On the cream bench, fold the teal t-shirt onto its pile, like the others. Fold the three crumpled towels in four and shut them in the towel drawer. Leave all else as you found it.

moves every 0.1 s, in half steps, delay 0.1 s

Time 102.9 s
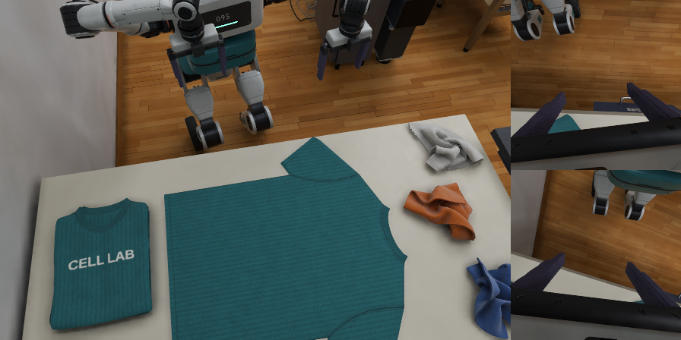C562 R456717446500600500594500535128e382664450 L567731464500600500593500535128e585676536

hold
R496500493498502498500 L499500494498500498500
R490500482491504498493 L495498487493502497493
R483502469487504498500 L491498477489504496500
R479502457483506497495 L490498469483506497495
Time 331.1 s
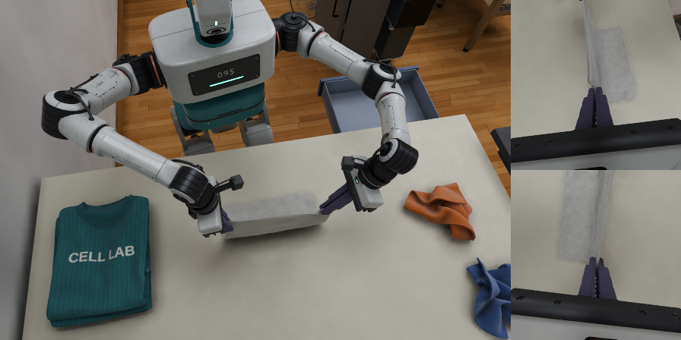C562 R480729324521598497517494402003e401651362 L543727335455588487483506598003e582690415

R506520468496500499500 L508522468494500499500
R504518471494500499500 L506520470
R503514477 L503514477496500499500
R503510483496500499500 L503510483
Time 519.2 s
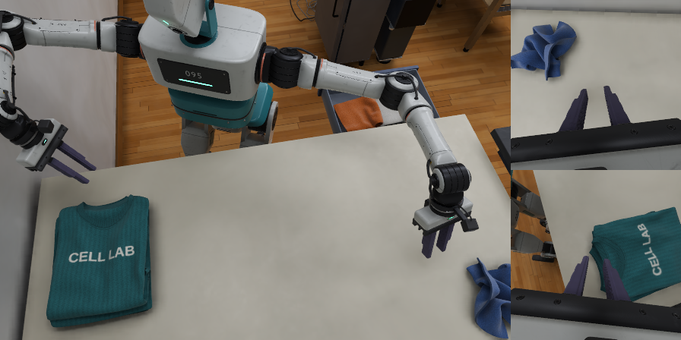C562 R382722363541591488473500404030e333666443 L621741313518591463408502461035e594692411

L578526474491498494500
L576530474491500494500
L575534477490500492497
L569536480490500492500
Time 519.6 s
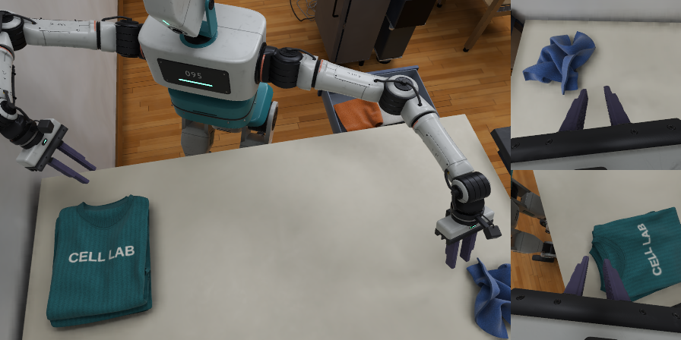C562 R382722363541591488473500404030e333666443 L638748307522587457408504460035e592691405

L562536481491500494500
L550530486493500495500
L536522489495500495500
L519512494
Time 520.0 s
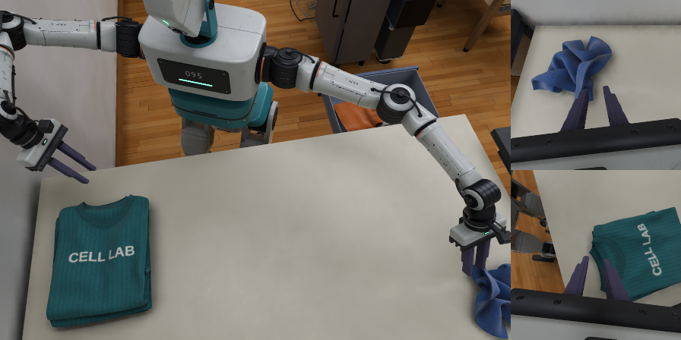C562 R382722363541591488473500404030e333666443 L649754304525584453408505460032e589691398

hold
hold
hold
L501496506498502498500
L503490514495506495500
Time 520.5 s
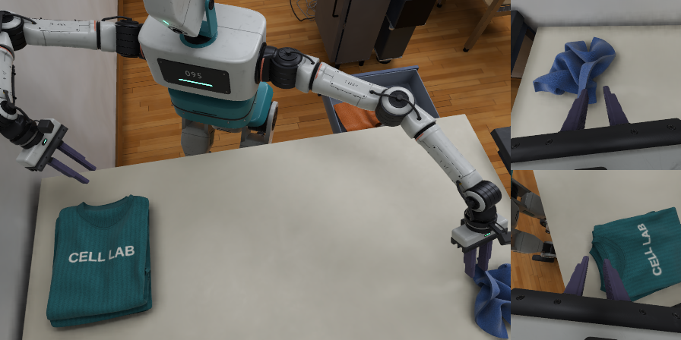C562 R382722363541591489473500404030e333666443 L650755304526584452408506460032e590692399

L504486522490510492500
L506486527490514490500
L508488529489514488500
L508492529487514488503
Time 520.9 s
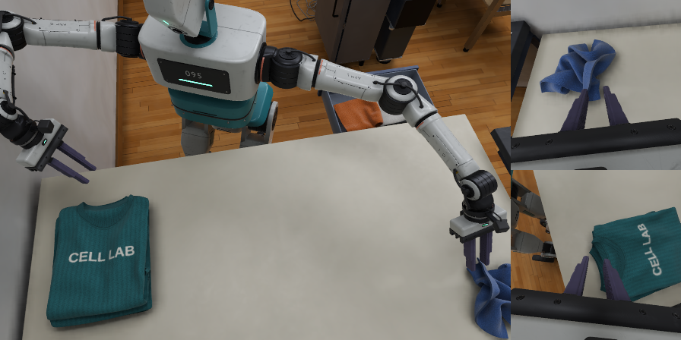C562 R382722363541591489473500404030e333666443 L651752309527578444406510467032e595693413

L509498527487516488500
L513504526487516488504
L515512523485514489500
L517516521485514489500
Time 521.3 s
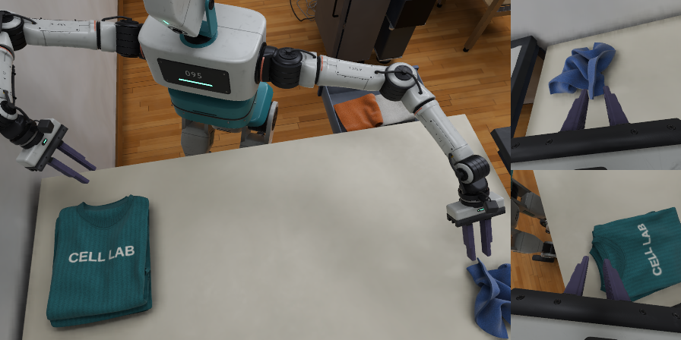C562 R382722363541591489473500404030e333666443 L654752316528568433404517478036e597696425

L513514516490512490500
L511512512494508493500
hold
L502502502
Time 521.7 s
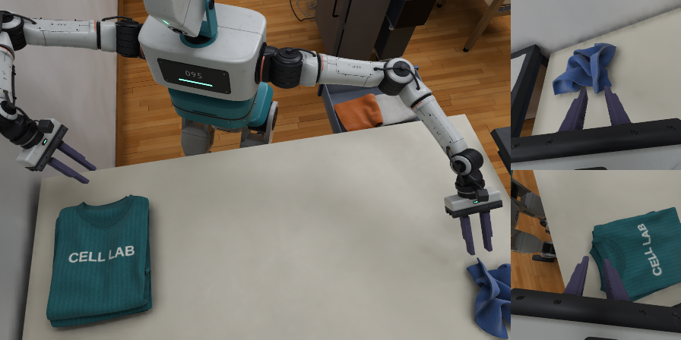C562 R382722363541591489473500404030e333666443 L656755318527563427404521483036e597698429

L500500500498500500500
hold
L500500500500500500500
L500500498
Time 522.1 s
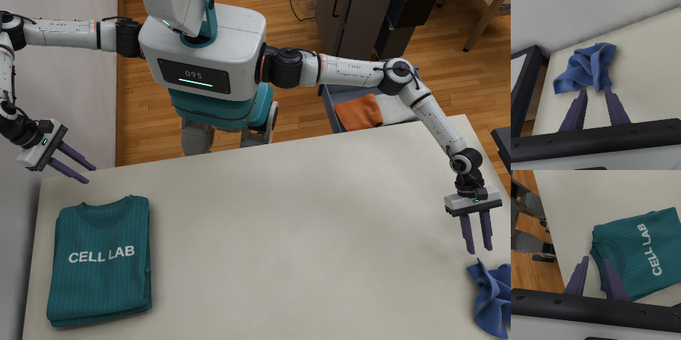C562 R382722363541591488473500404030e333666443 L656755318527563427404521483036e597698429

L501502496
L502506491
L503512485
L506518480
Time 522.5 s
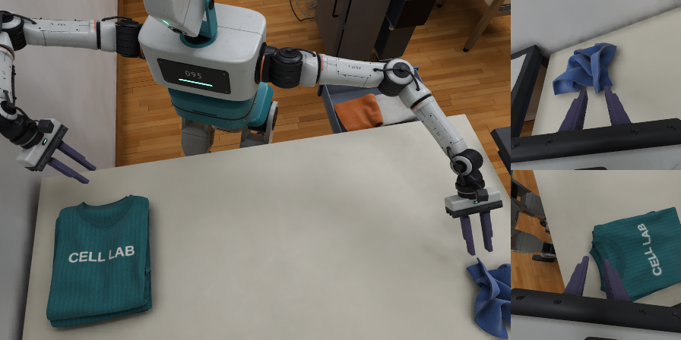C562 R382722363541591488473500404030e333666443 L657756316527563427404521483036e597698426

L506518478
L506516480
L506518480500502502500
L508514480500500500500
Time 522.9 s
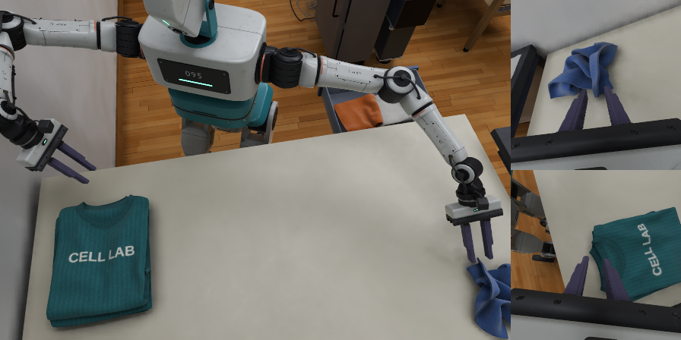C562 R382722363541591488473500404030e333666443 L658760312526563427404520483036e596698418

L507510482
L506508489
hold
hold
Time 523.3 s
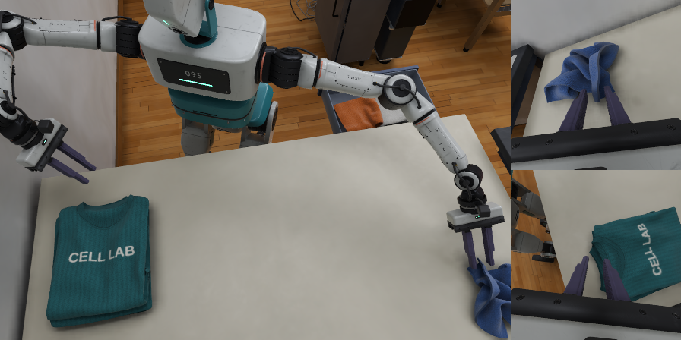C562 R382722363541591488473500404030e333666443 L659762309526563427404521483036e595696413

L500500500
L500500500500500500464
hold
hold
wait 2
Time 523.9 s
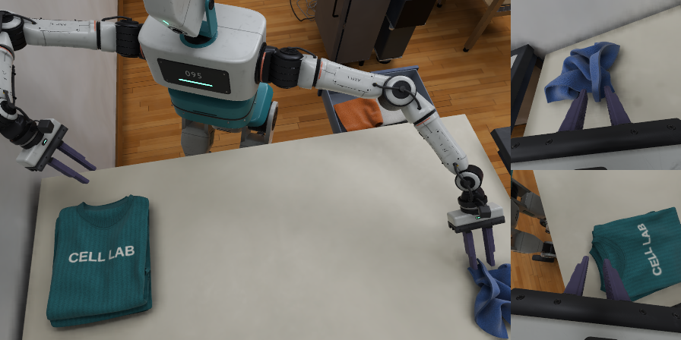C562 R382722363541591489473500404030e333666443 L659762309526563427404521483033e595696413

hold
hold
hold
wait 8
Le501492496
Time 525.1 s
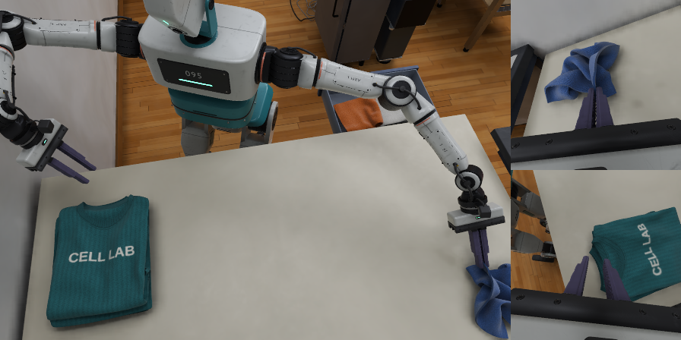C562 R382722363541591489473500404030e333666443 L659762309526563427404521483004e595696413

hold
hold
hold
hold
Le502498498
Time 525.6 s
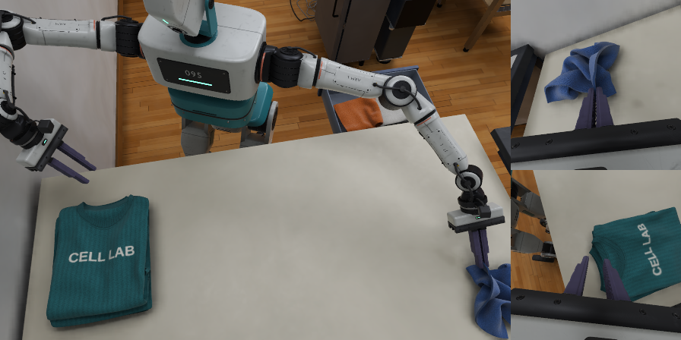C562 R382722363541591489473500404030e333665443 L659762309526563427404521483004e595695412

hold
Le502498498
Le502498498
Le502500498
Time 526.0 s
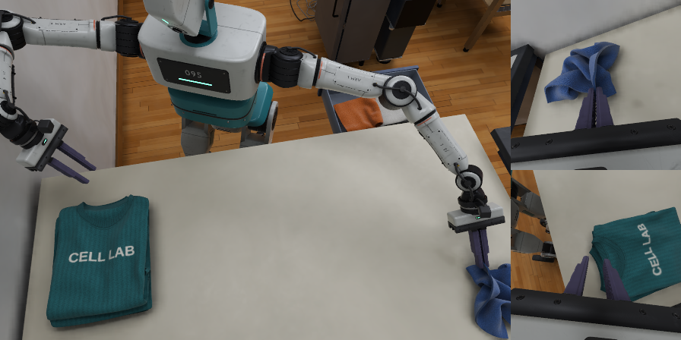C562 R382722363541591488473500404030e333665443 L659762309526563427404521483004e595695412

Le502500500
Le502500500
Le502498498
Le502498498
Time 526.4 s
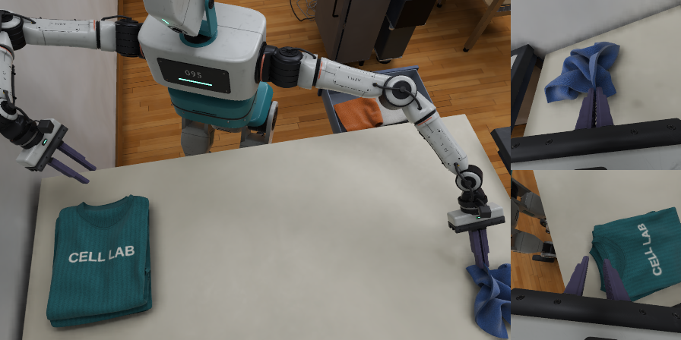C562 R382722363541591489473500404030e333665443 L659762309526563427404521483004e595695412

L498494500502502500500e503498504
L492478502504504501500e505498513
L485456505509508502500
Re502500500 L477436509513510502500e503458516
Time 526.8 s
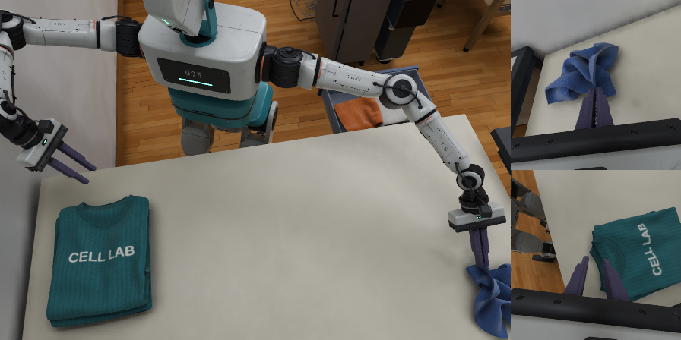C562 R382722363541591489473500404030e333665443 L658758309524565428403521486004e595694414

L469424510515512501500e501450516
L453400511518520500500e502442520
L437366511522526498500e502438522
L427352515523530493500e501446526
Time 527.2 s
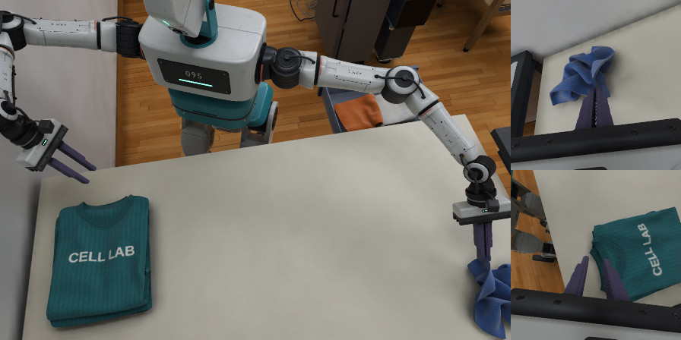C562 R382722363541591489473500404030e333666443 L653745313518572432402520496004e596688418

L424360517521530492500
L435390523515526493500
L441416520511524496500
L437420521511522496500
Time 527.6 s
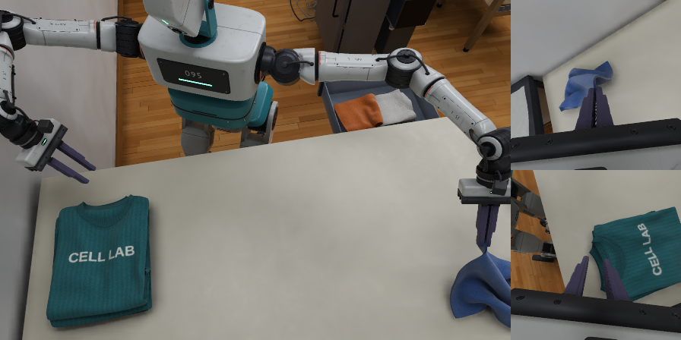C562 R382722363541591489473500404030e333666443 L640722317511579439405525516004e596680423

L433420524511522496500
L431424524511524496500
L431432524511524496500
L429438524509524494500
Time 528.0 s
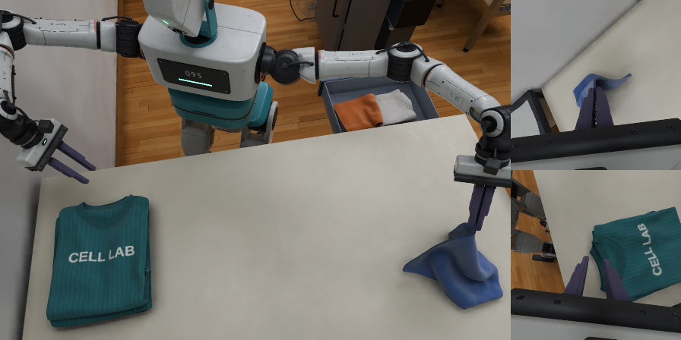C562 R382722363541591489473500404030e333666443 L623703323504584446411528536004e595677423

L426440525508524490500e495474507
L422440526508524488500
L420440526506524489500
L420442526506524489500
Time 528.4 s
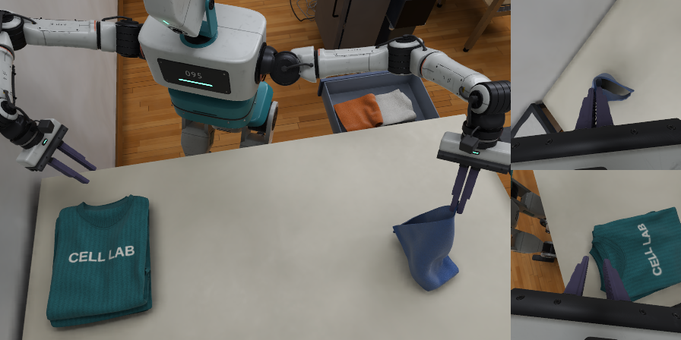C562 R382722363541591489473500404030e333666443 L609691328503586450420532550004e594671425

L416446527505526487500
L412450528505526487500
L410452530506524489500
L410458530506524489500
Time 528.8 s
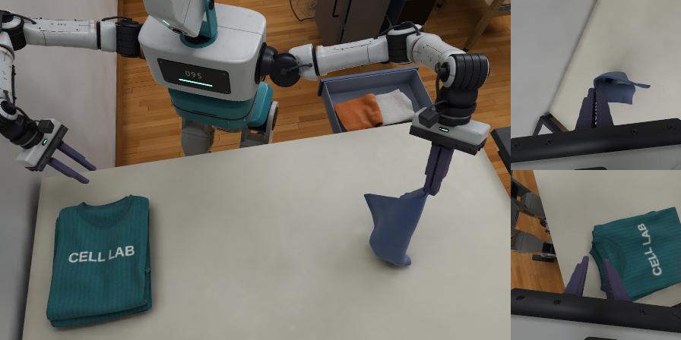C562 R382722363541591489473500404030e333666443 L590679334504588453434538565003e591662427

L410466530505524487500
L410472530505524487500
L410476530504524489500
L408480531502524489500
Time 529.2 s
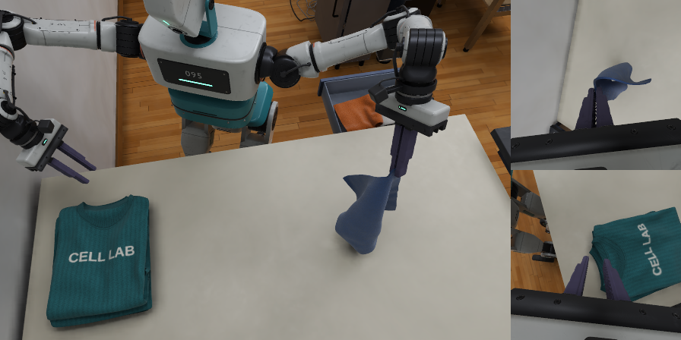C562 R382722363541591489473500404030e333666443 L570672341506590456451541577003e587653430

L409482533500524488500
L407484533500522488500
L407488533500522490500
L412490530500522492500
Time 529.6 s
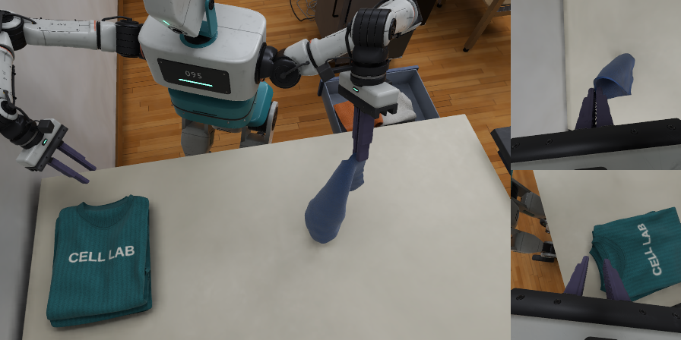C562 R382722363541591489473500404030e333666443 L550668349509589455470545584003e581645432

L424492526500520492500
L439496523499514494500e487484495
L458498515500510498500
L481500506500506500500
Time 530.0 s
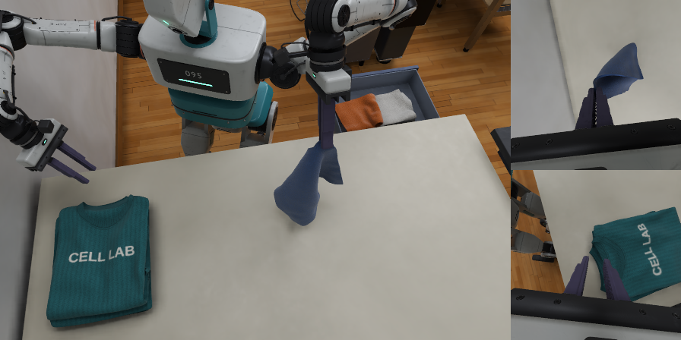C562 R382722363541591489473500404030e333666443 L534667354509588454484547587003e578640432

hold
hold
hold
hold
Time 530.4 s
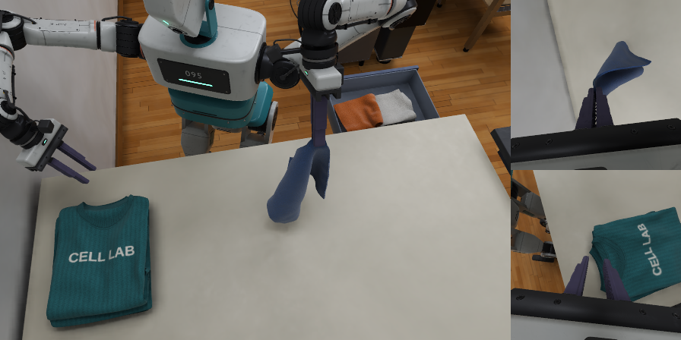C562 R382722363541591489473500404030e333666443 L533667355508588454485547587003e578640432

hold
hold
L498500498 B500500501
R502500498 L498500498500502500500 B500500503
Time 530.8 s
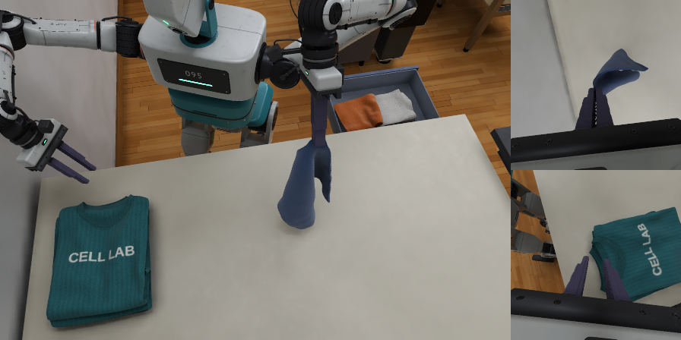C562 R382722363541591489473500404030e333666443 L533667355508588454485547587003e578640432

R504500497 L496498499 B500500505
R505500497500498500500 L495498497500502500500 B500500506
R505500497 L493500495 B500500508
R505500495500498500500 L491500494500504500500 B500500511
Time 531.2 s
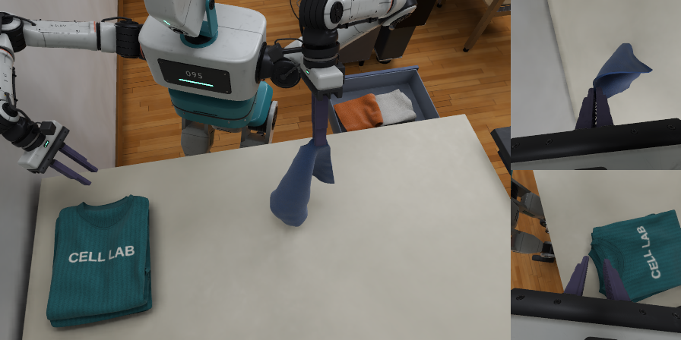C562 R384722361541591490476500403030e334665439 L534667355508588454484547587003e577639433

R507500494 L488500492 B500500513
R507500494500498500500 L485500489500504500500 B500500514
R505500495 L481500487500506500500 B500500515
R505500497500498500500 L477500486500508500500 B500500517
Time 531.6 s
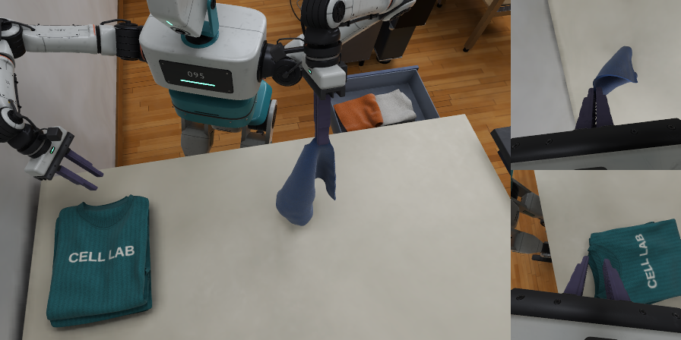C562 R389722357541591492481500402030e335665432 L535667356509588454483547587003e577637436

R505500497 L477500486500506500500 B500500519
R505500497 L476498484498506500500 B500500520
R504500497 L474500481498508500500 B500500520
R504498497500498500500 L471500479500510500500 B500500521
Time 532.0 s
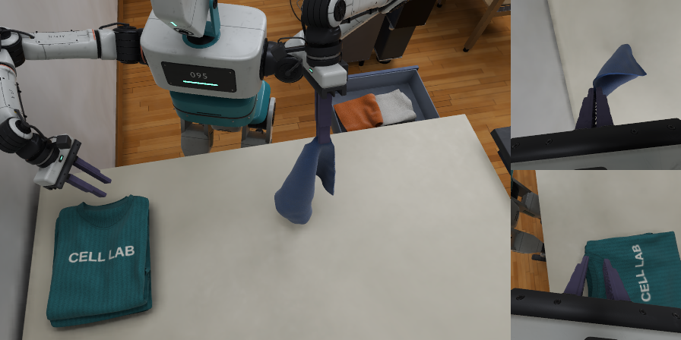C562 R397722352542591495488500401030e338665423 L536667357509588454482547586003e576635440

R504500497 L469500480500510500500 B500500522
R504500499 L467500480500508500500 B500500523
R502500500 L467500478498508500500 B500500524
R502500500 L467500478498510500500 B500500524
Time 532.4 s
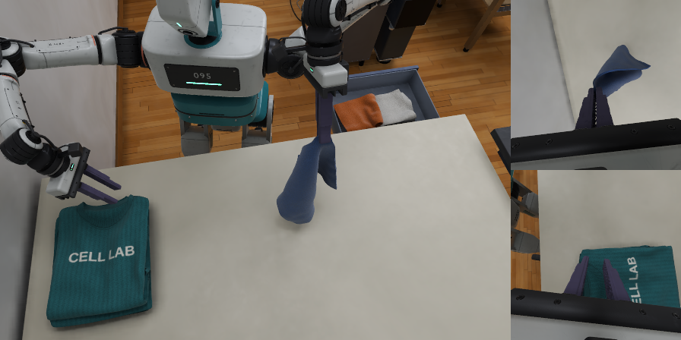C562 R405722347542591498495500400030e341664414 L536667357510588454482547587003e573632444

L467500478500512500500 B500500523
L467498476500510500500 B500500523
L465498477500510502500 B500500523
L465500479500510500500 B500500523
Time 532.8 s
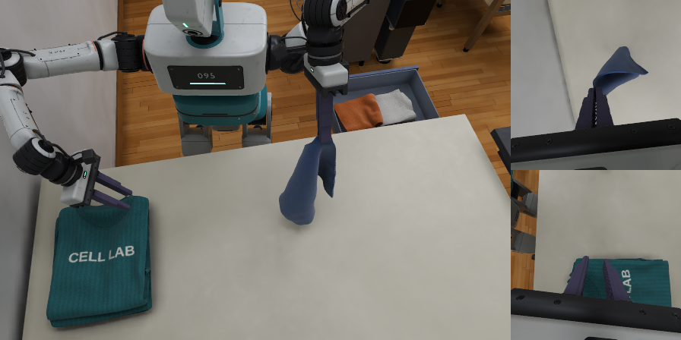C562 R414722343542591501503500400030e345664405 L536667357510588454482547587003e571629447

R498500500 L467500478498510500500 B500500522
L467500478498510500500 B500500521
R496500501 L467500478500510500500 B500500519
R496500501 L469500478500508500500e490496471 B500500518
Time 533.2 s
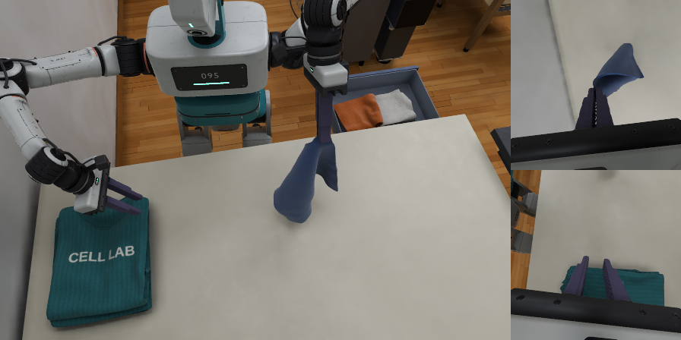C562 R421722340542591504509500400030e349664397 L536667357509588454483547587003e568627449

R494500501 L471500479500508500500e498500470 B500500517
R496500501500502500500 L474500483500508500500e500502471 B500500516
R496500503 L474500485498508500500e503504473 B500500514
R495500503 L476500484498508500500e501504475 B500500512
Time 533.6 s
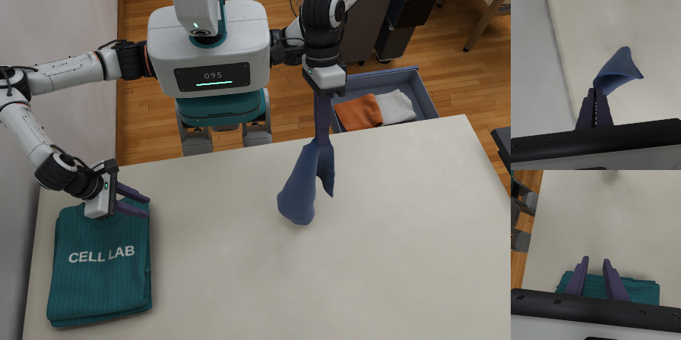C562 R427722338542591506514500401030e351665392 L535667356509588454484547587003e568627448

R492500502500502500500 L479500486500506500500e500504478 B500500511
R494500501 L482500489500504500500e500502480 B500500509
R494500501 L484498491500504500500e499502484 B500500507
R492498502500502500500 L488498490500504500500e499502486 B500500504
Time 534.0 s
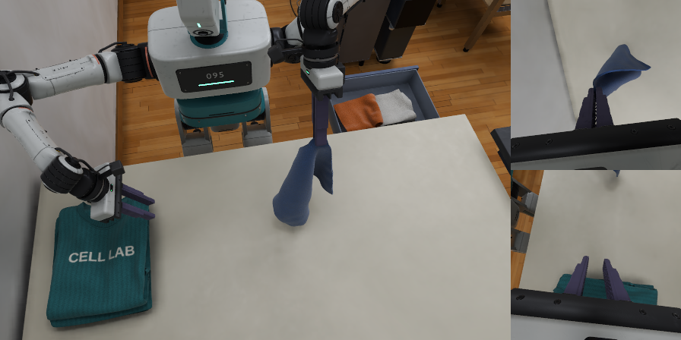C562 R429722338542591507516500401030e352665390 L533667355508588454484547587003e568627446

R491500504 L490500492500504500500 B500500502
R493500504500502500500 L491500496
R494500501 L493500497500502500500
R496500501
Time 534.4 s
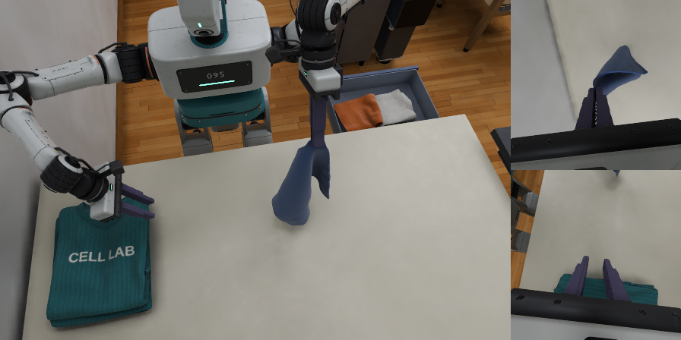C562 R428722338542591506515500401030e351666391 L532667354508588454486547587003e568627445

L500500498
R498500500 L498500498
hold
hold
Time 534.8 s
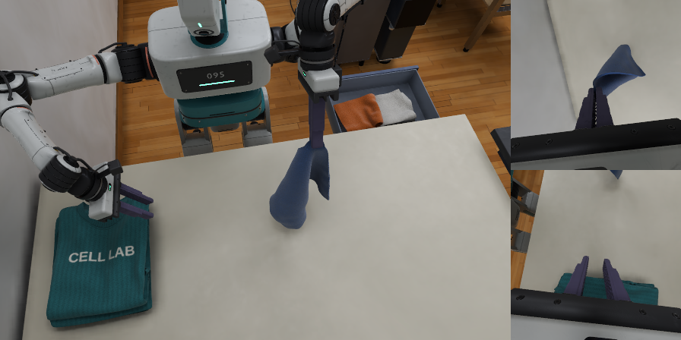C562 R427722338542591506515500401030e351666391 L531667354508588454486547587003e568627444

hold
hold
hold
hold
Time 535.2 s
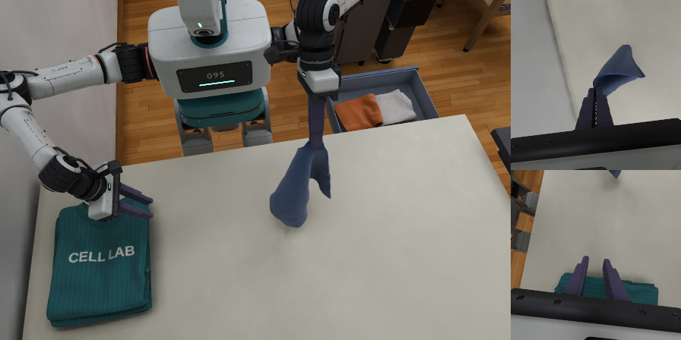C562 R427722338542591506515500401030e351666391 L531667354508588454486547587003e568627444

hold
hold
hold
hold
